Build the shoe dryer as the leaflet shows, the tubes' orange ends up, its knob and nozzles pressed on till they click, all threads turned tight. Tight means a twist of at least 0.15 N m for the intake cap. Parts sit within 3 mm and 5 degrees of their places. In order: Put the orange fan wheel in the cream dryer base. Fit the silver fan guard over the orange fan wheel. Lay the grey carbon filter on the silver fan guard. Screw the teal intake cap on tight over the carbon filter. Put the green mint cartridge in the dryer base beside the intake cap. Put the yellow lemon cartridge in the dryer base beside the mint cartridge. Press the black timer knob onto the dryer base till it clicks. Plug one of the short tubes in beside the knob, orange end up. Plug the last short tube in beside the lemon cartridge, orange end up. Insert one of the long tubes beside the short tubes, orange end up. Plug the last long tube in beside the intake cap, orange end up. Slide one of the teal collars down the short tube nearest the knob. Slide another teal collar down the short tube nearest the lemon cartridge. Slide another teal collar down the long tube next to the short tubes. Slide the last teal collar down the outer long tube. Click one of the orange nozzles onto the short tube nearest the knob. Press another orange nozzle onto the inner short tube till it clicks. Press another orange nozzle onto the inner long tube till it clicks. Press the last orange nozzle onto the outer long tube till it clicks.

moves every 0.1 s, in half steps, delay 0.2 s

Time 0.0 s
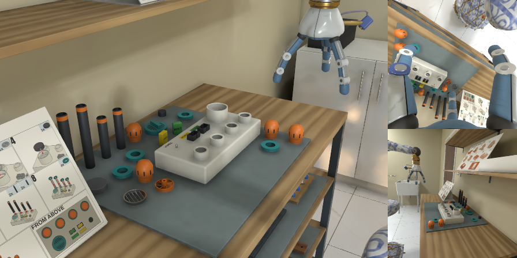C527 R564573460500600500448500414142t500418647i571541647m429541647e617510398

hold
R500494500
R500480500e500482500
R500464500e500464500
R500454500e500456500
R500452500e500458500
R500456500e500460500
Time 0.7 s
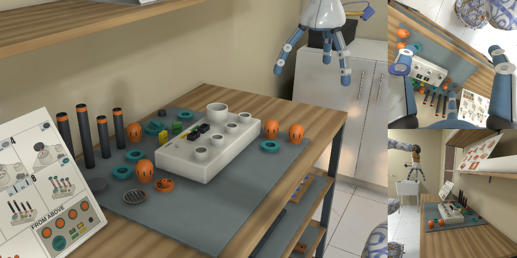C527 R564567460500600500448500414142t500418647i571541647m429541647e617506398

R500468500e500460500
R500486500e500472500
hold
hold
hold
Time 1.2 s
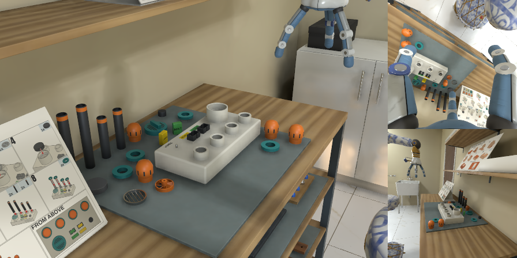C527 R564559460500600500448500414142t500418647i571541647m429541647e617495398

hold
hold
R501506498500500497500
R507526493496500488500
R515554486491498474500
R525578478487496462500
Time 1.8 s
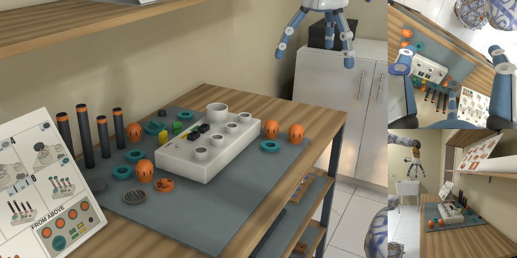C527 R565561460502600499448500414142t500418647i571541647m429541647e617495398

R529594469487494452500
R519602459487490449500e448520554
R497602452490486454500e444526563
R483602444493482461500e441532564
R480602435495478465500e440542565
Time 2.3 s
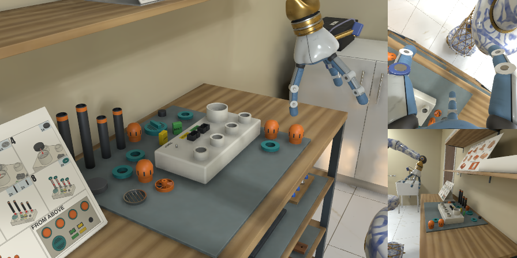C527 R571585451541590490456510411142t500418647i571541647m429541647e606498407

R482598429496476471500e442550569
R481584436502476480500e450554572
R477572442508478489500e457560575
R469560447511482498500e468568578
R460548445512486511500e479572576
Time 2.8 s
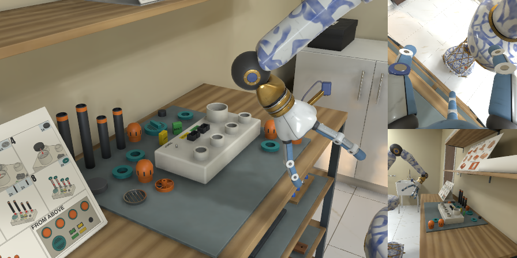C527 R567610434567574502481520404142t500418647i571541647m429541647e590511427

R451538444510490524500e487574574
R442524443506496533500e495576570
R437510447503504541500e503576566
R437494454501510544500e509574560
R435482460497516547500e513576555
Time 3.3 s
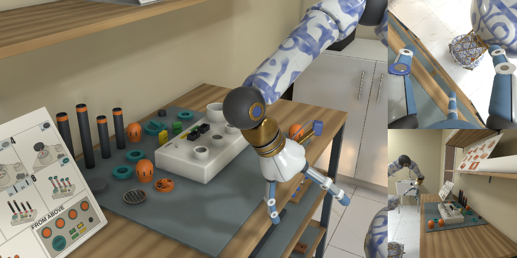C527 R553621419552584516486527405142t500418647i571541647m429541647e583532447

R440472468492522546500e517568546
R447466478490526542500e520560538
R455464488492526536500e518550530
R465466495492522529500e516544523
R474472499494516523500e512536518
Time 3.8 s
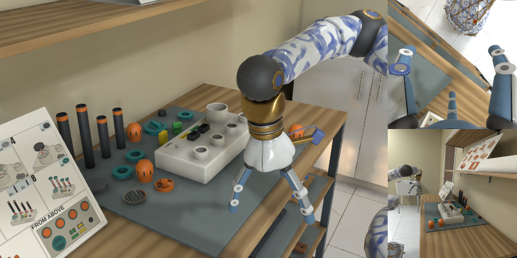C527 R536615410515599505459511409142t500418647i571541647m429541647e587551461

R484480501495512514500e509522511
R492490501497506508500e507506505
Re503502502
hold
hold
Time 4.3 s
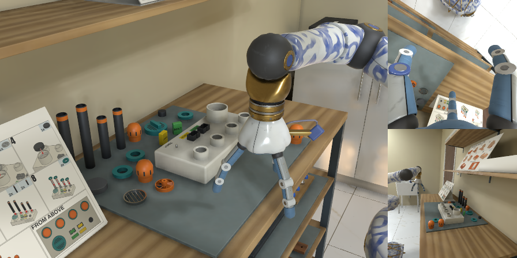C527 R530609409500600500447500415142t500418647i571541647m429541647e589558465

hold
B503498500
B509495499
B515491499
B521487499
B527483499
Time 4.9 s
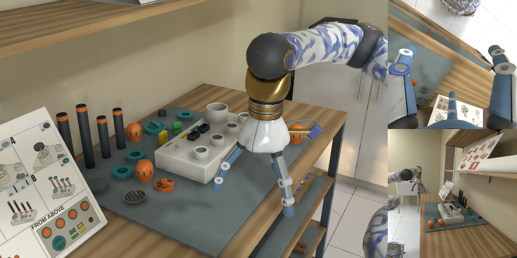C527 R529609411500600500448500415142t500418647i571541647m429541647e589558467

B532480498
B535477497
B539475497
B542474498
B542474498
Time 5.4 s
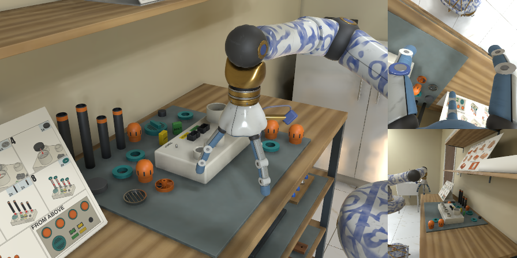C527 R521610428500600500447500415142t500418647i571541647m429541647e581558483

B542474497
B541474497
B540475498
B537477498
B534479498
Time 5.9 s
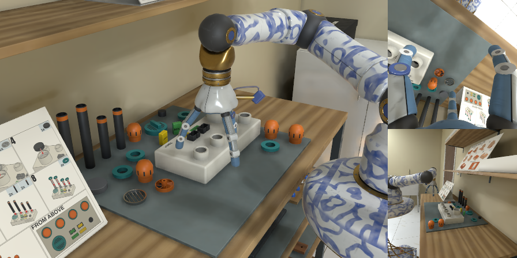C527 R510610454500600500446500416142t500418647i571541647m429541647e570558509

R500500500 B529482498
B524485498
B517489499
B512492500
hold
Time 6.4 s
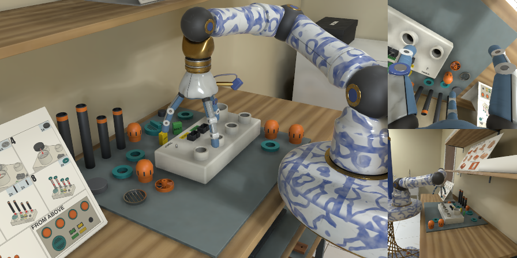C527 R501610474500600500446500416142t500418647i571541647m429541647e562558528

hold
hold
hold
hold
hold
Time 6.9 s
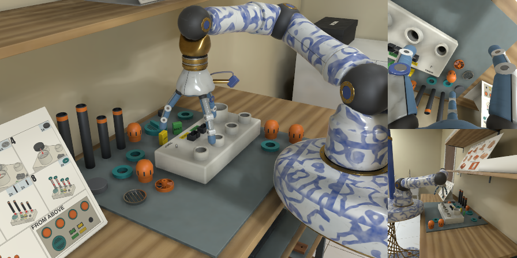C527 R500609477500600500446500416142t500418647i571541647m429541647e560558531

E501501
E514510
E538528
E562546
E570553
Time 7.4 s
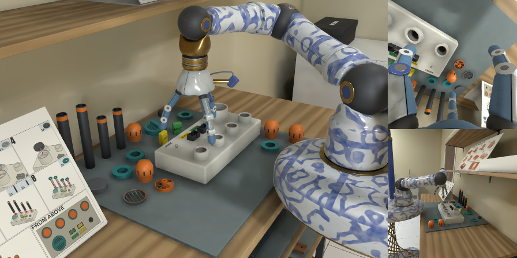C527 R500610477500600500446500416142t500418647i571541647m429541647e560558531

E556542
hold
hold
hold
hold
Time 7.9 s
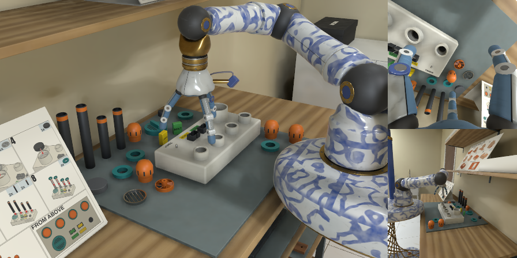C527 R500610477500600500446500416142t500418647i571541647m429541647e560558531

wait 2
R497502500
R485514494t500506500i495497500m505497500
R467530487t500512500i490494500m510494500
R447548481500498500500t500511500i490494500m510494500
R438558475t500509499i491495499m509495499e440532475
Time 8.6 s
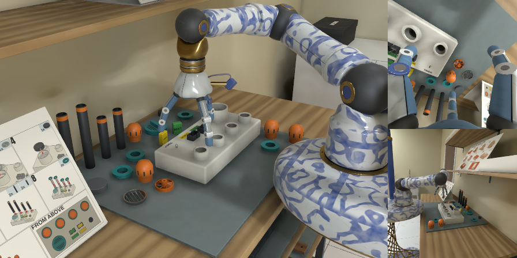C527 R497612476500600500446500416140t500422647i568539647m432539647e559559531

R442552474500498500500t500506500i491495500m509495500e445530475
R454536477500496500500t500505500i490495500m510495500e457522478
R477510480500496500500t500506500i490494500m510494500
R497482480500494500500t500507500i490494500m510494500
R508446478498492501500t500508500i490494500m510494500
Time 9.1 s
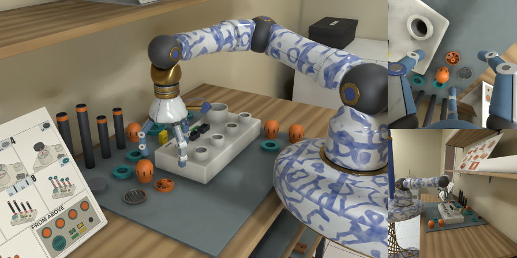C527 R483624470502600500448501415107t500435647i552530647m448530647e545565524

R514418476498492501500t500508500i490494500m510494500e500462490
R516402475500490500500t500508500i490494500m510494500
R514402476500490500500t500508500i490494500m510494500e510426480
R511420481500492503500t500508500i489494500m511494500e512432480
R507442487500492503500t500511500i489494500m511494500e505464486
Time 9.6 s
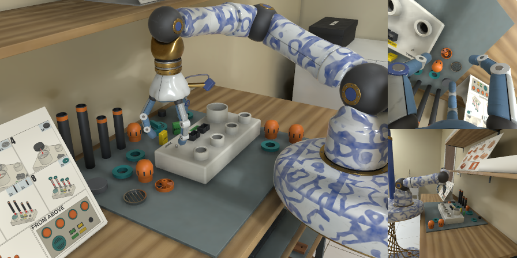C527 R486605463501600499455500411076t500448647i537521647m463521647e543557521

R499476496500490500500t500512500i489494500m511494500e498490494
R492512503500492500500t500512500i495497500m505497500e494508499
R485550509500492500500t500512500i495497500m505497500e493528508
R481580518500494500500t500512500e490546513
R477600523500494500500t500504499i493496498m507496498e492552516
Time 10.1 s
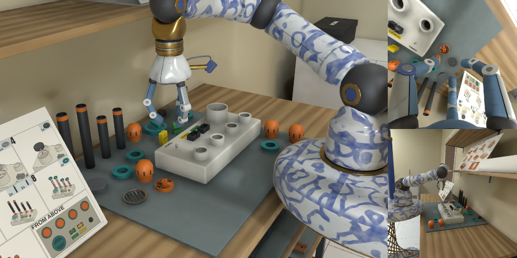C527 R486598462499600500462499407044t500464647i524514647m476514647e545548518

R477612523500494500500t500516493i478487488m522487488e491560515
R479614522501496502500t500504500i500499500m500499500e491560512
R480610520501496502500t500510497i491494495m509495495e491560507
R487590515t500496503i511507505m489507505
R492572509500498500500
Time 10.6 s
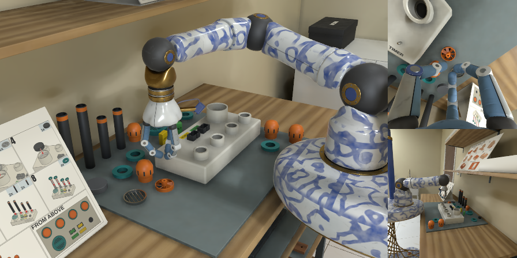C527 R480627468500600500467500406016t500479644i512507643m488507643e542563521

R497546502m491505504
R498526501501498502500t500498501
R500512500
hold
hold
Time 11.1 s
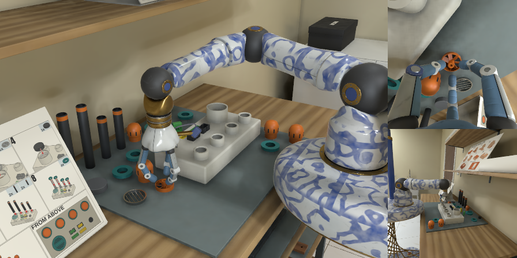C527 R478642469500600500469500405031t500476646i520512646m480512646e540571522

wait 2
R502506503
R506514505498500501500e509514508
R505512504e508514507
R501506502
hold
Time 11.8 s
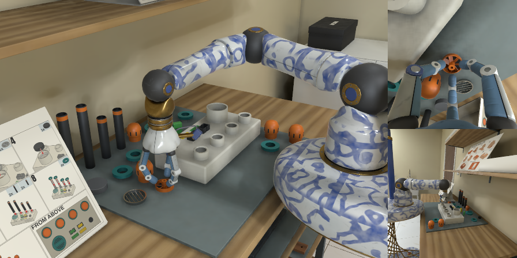C527 R479644470500600500469500405031t500476646i520512646m480512646e541573523

hold
Rt500502500i499499500m502499500
Rt500505500i497498500m504498500
hold
Rt500505500i497498500m504498500
Rt500505500i497498500m504498500
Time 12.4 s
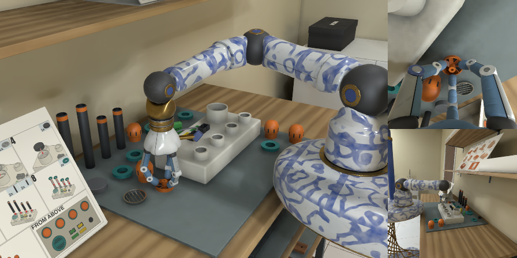C527 R479645470500600500469500405026t500479646i519511646m482511646e541574523

Rt500505500i497498500m504498500
Rt500505500i496498500m504497500
Rt500505500i496498500m504497500
Rt500505500i496498500m504497500
Rt500499500i496498500m500500499
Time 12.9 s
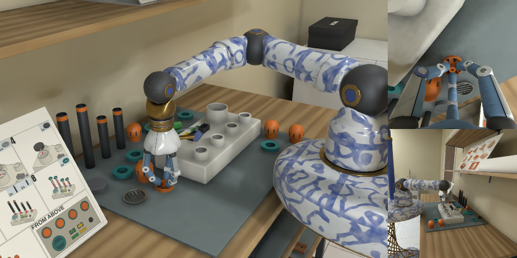C527 R479645470500600500469500405014t500487647i514508646m487508647e541574523

Rt500501499i500499500m501499499
Rt500505498i496498498m506496497
Rt500509496i493496495m510494495
Rt500507497i493496496m509495496
R500496500
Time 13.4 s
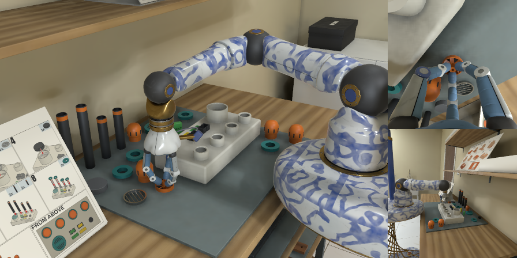C527 R479645470500600500469500405010t500488647i512507646m488507647e541574523

R500478500500502500500
R502456503500504500500m508494496
R512432516502512499500e516466508
R525414532502520499500e534458517
R535418549502526499500e548454523
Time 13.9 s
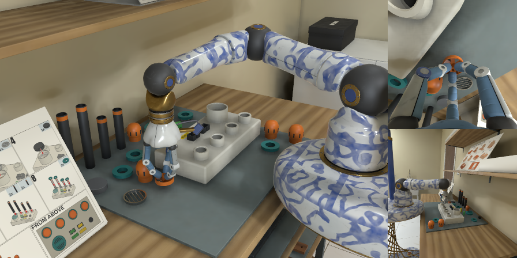C527 R479638471500600500466500406009t500489646i511507646m489507647e542570523

R544430567502532499500t500507496i493496496m510494494e566458530
R549454583500534500500t500508496i492495496m511493494e577474534
R551478595499536498500t500509496i491495495m512493493e584492536
R549498602499538498500e586498532
R545510604499540498500e582506527
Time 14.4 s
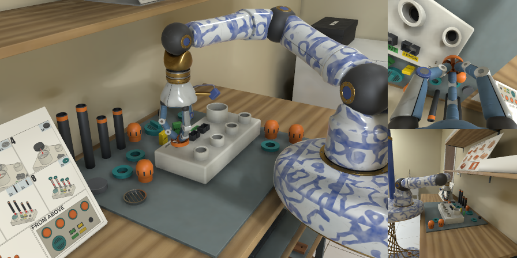C527 R490620488499600501442500419008t500489646i511507646m489507647e558560530

R540514601499538498500t500507496i493496496m510493494e572510520
R535514594502534499500t500508496i492495496m511492494e558506513
R529506576502524499500t500507496i493496496m510493494e547504509
R527494560502512499500t500508496i492495495e539498505
R525484549502506499500t500507496i493496496e532496503
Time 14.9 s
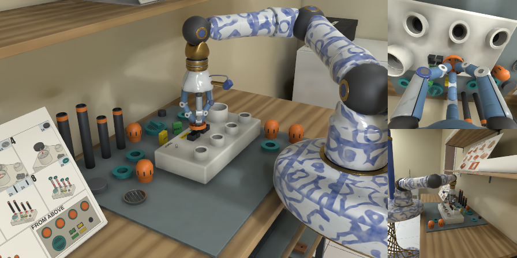C527 R502622515500600500417500444008t500489646i511507646m489507647e579562537

R524478544t500506497i494497497m508494495
R523486546
R524494547
R524498550i495497498
R524500550e527508502
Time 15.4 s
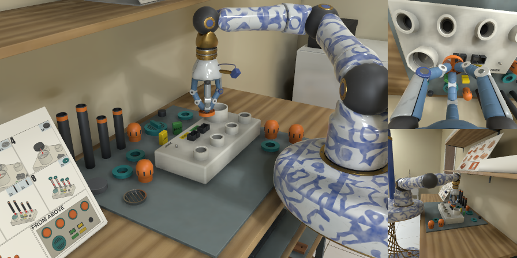C527 R508619529501600500415500447009t500489646i511507646m488506647e589561538

R525500549e527510502
R524500547e521508501
R519500538
R514498525
R507498512
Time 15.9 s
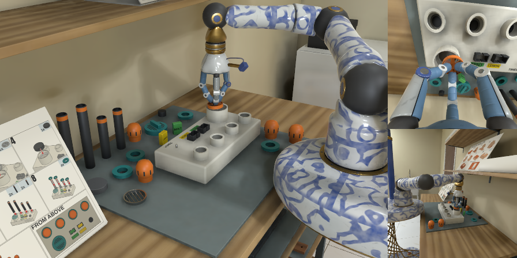C527 R515619543500600499415500447009t500489646i512507646m489506646e596562538

hold
hold
hold
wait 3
R502502499502500503500
R502504496506500508500i494496497
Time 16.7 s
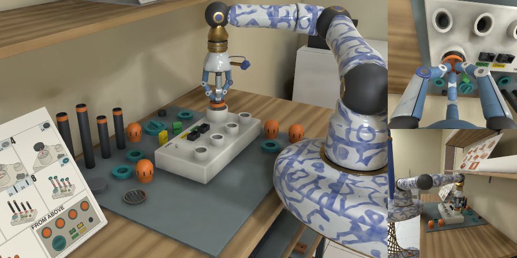C527 R516618545501600500415501447009t500489646i512507646m489506646e597562538

R502506496507500509500
R503508498503500508500
R500510500501500504500
R500510500501500502500
R500510500
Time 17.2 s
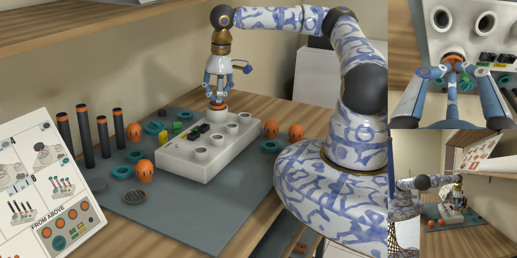C527 R516620544495600504415498447009t500489646i511507646m489506646e601563538

R500510500
R500510500
R500510500
R500510500
R500510500
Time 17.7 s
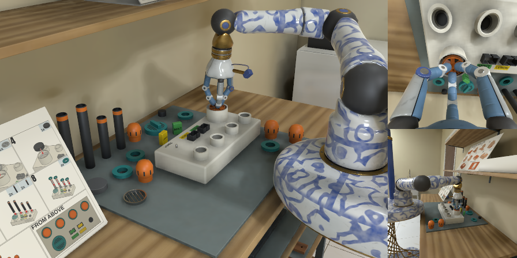C527 R516623544494600504415497447009t500489646i511507646m489506646e602564538

R502510499e501512502
R502510499
R500506500
hold
hold
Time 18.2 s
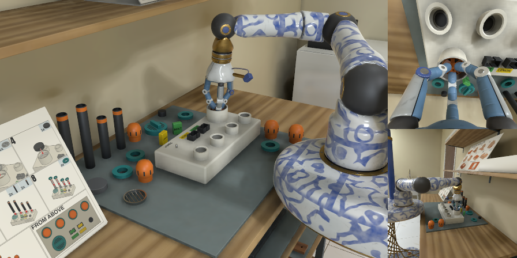C527 R517626544494600504415497447009t500489646i511507646m489506646e602566539

R500498500t500504498i496497498m507496497
R500496500t500501499i498499499m502499499
R500492500t500499500i501500500m499500500
R500486500t500499500i501501500m499501500
R500480500t500499500i502501500m498501500
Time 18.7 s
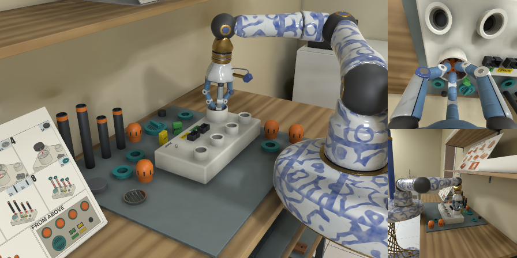C527 R516626544494600504415497447010t500488646i512507646m488507647e602566539

R500478500t500498500i502501500
R500482500t500494500i505503500m495502500
R500490500t500490500i508504500m493504500
R500496500i506503500
hold
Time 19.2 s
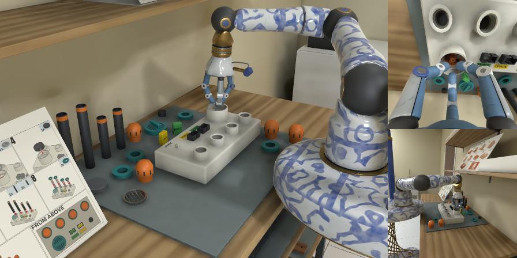C527 R516621544494600505415497447019t500483647i516509646m484509647e602563538

Rt500498500
hold
Ri501501501
Rt500491503i508505503m493504502
Rt500473506i524514506m477514505
Rt500455503i539523503m460523503
Rt500456497i541524497m458524497
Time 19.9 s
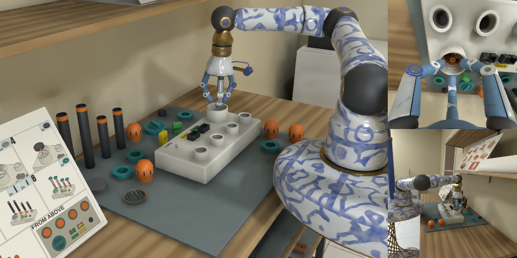C527 R516621544494600504415497447040t500471648i525514648m476514648e602563538

Rt500468494i529517494m470517494
Rm485509495
hold
hold
hold
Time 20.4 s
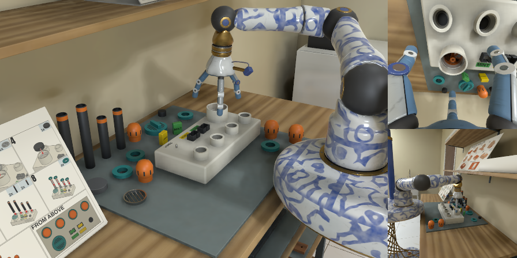C527 R516621544494600504415497447142t500419647i570540647m430540647e602563538

R488498481t500505500i498499500m502499500e491502502
R476498463t500513500i493496500m507496500e477502503
R468500449t500512500i490494500m510494500e468496502
R463500443t500510500i490494500m509494500e463494501
R461500439t500506500i491494500m509495500e457494500
